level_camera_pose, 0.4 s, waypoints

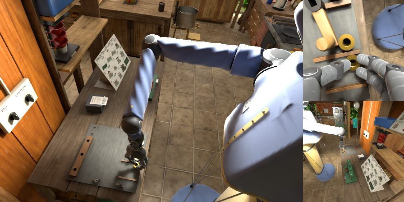R -9 1061 505, 3 100 -2, 91 -3 -41, 10, tips 0 -17 174, 15 16 176, -15 16 176. Base. Camera 1116, 5 73 69, 100 -7 0
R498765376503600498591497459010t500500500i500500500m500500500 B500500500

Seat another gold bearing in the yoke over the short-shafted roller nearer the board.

R498750388503600498591497458000t500512495i500491497m500488496
